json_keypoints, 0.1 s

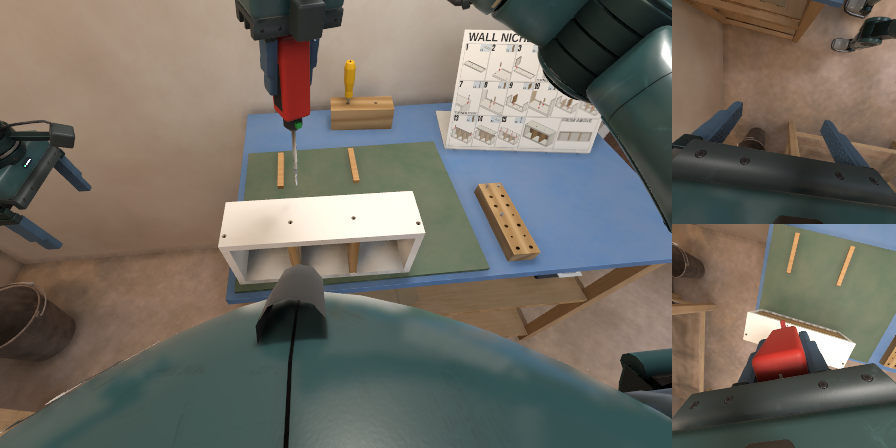R 509 15 1184, 12 15 -98, 45 -89 -8, 42. L 457 402 1009, 1 -1 -100, -100 2 -1, 110. Base. Head -6 54. Camera 102 -8 1402, 59 -6 -81, -10 -99 0
{"right": {"points": [494.5, -3.2, 1301.1, 495.3, 42.8, 1186.1, 523.4, -12.0, 1180.9]}, "left": {"points": [455.6, 404.2, 1129.2, 391.8, 403.6, 1008.7, 521.5, 401.4, 1009.8]}, "base": [0.0, 0.0, 0.000], "head": [-0.102, 0.942]}

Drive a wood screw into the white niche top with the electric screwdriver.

{"right": {"points": [467.5, 51.8, 1303.1, 465.6, 92.2, 1187.2, 496.5, 50.7, 1183.8]}, "left": {"points": [455.7, 403.8, 1128.7, 391.9, 403.3, 1008.1, 521.6, 401.2, 1009.3]}, "base": [0.0, -0.2, 0.000], "head": [-0.101, 0.941]}
